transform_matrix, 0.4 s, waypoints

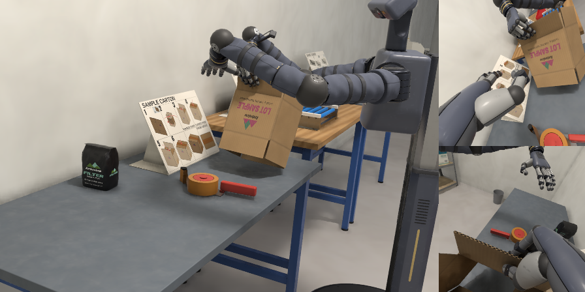R 542 -106 1141, -36 11 -93, 28 96 1, 0, tips 16 35 123, 21 47 124, 4 47 124, -12 48 122, -28 49 109. L 621 239 1154, 5 -17 -98, -29 94 -18, 58, tips 69 -78 66, 26 -144 96, 5 -158 95, -18 -145 97, -38 -123 85. Base. Camera 288 1938 1446, 18 -95 -27, -98 -20 7
right matrix: -0.893 0.275 -0.357 0.542 0.251 0.961 0.114 -0.106 0.375 0.012 -0.927 1.141; gripper: 0.000; thumb: 0.016 0.035 0.123; index: 0.021 0.047 0.124; middle: 0.004 0.047 0.124; ring: -0.012 0.048 0.122; little: -0.028 0.049 0.109
left matrix: -0.956 -0.290 0.048 0.621 -0.294 0.941 -0.170 0.239 0.004 -0.177 -0.984 1.154; gripper: 0.058; thumb: 0.069 -0.078 0.066; index: 0.026 -0.144 0.096; middle: 0.005 -0.158 0.095; ring: -0.018 -0.145 0.097; little: -0.038 -0.123 0.085
base: 0.000 0.000 0.000

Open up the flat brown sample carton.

right matrix: -0.896 0.263 -0.358 0.542 0.242 0.965 0.103 -0.096 0.373 0.006 -0.928 1.121; thumb: 0.021 0.070 0.104; index: 0.018 0.021 0.108; middle: 0.005 0.040 0.118; ring: -0.012 0.046 0.121
left matrix: -0.955 -0.292 0.054 0.619 -0.297 0.939 -0.172 0.241 -0.001 -0.180 -0.984 1.154; index: 0.026 -0.143 0.096; middle: 0.005 -0.157 0.095; ring: -0.018 -0.144 0.098; little: -0.038 -0.124 0.085
